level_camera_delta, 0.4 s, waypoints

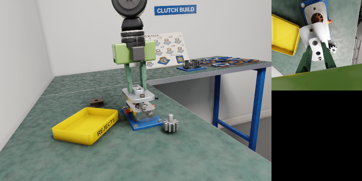R -8 154 503, 0 100 0, 96 0 28, 30. Base. Camera 260, -2 29 96, 100 8 0

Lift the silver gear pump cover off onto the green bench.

R492508384500500500470 B500500500
